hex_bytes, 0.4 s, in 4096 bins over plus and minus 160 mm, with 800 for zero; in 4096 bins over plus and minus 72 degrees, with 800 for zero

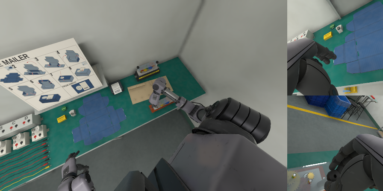R 100 821 241, 0 100 0, -33 0 -94, 21, tips 16 28 124, 22 64 125, 5 64 125, -11 40 66, -27 38 59. L -397 723 -166, 0 100 0, 74 0 -67, 96, tips 15 12 123, 26 -105 124, 5 -106 125, -16 -106 122, -40 -102 103. Base. Camera 1729, 0 93 36, 100 0 0

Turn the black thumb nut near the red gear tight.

7FE8048027FD80393AF8580C8997D07FB7CA7E88007C87DE8038007D88038017E5800800800800800800000800800800800800800800800800800800800800800800800800800
